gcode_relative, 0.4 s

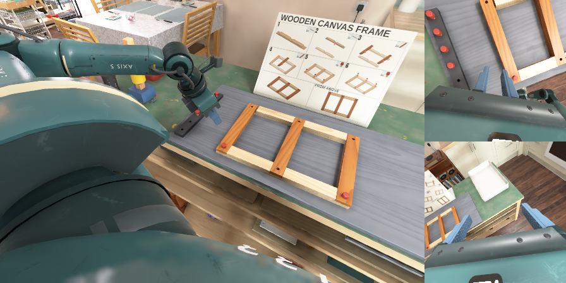R 376 -346 1287, 76 3 -65, -1 -100 -6, 110. L 386 423 954, 43 -9 -90, -20 -98 0, 26. Base. Head 51 46. Camera 81 62 1336, 44 54 -72, 77 -64 0

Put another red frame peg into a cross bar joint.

T2 G91 G1 X9.4 Y53.7 Z-1.5 A-0.3 B-0.5 C14.7 S26.0
